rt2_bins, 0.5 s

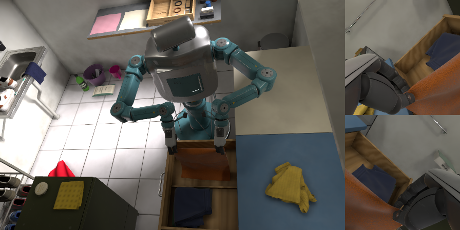R 585 -72 940, 8 -1 -100, 99 -14 8, 0, tips 14 40 123, 20 56 125, 3 56 125. L 615 152 939, 8 -1 -100, -99 14 -8, 0, tips 20 -41 123, 21 -57 125, 4 -56 124. Base. Camera 1227 186 2121, -58 -18 -79, 2 97 -24

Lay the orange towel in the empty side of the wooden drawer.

0 102 131 105 127 126 130 255 128 128 128 128 128 128 128 128 128 100 132 105 128 127 131 255 128 128 128 128 128 128 128 128 128 128 128 128
